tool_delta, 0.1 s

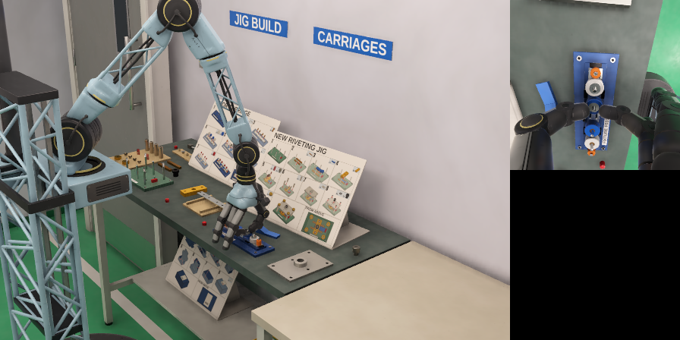R -28 970 1931, 1 100 0, -79 0 -61, 14, tips 0 -21 158, 30 103 172, 0 16 160, -30 100 174. Base. Camera 1011, 0 36 93, 100 0 0

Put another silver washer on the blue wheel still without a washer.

R500500498500500500505t500498500i500516489m500503500r500516490 B500500500
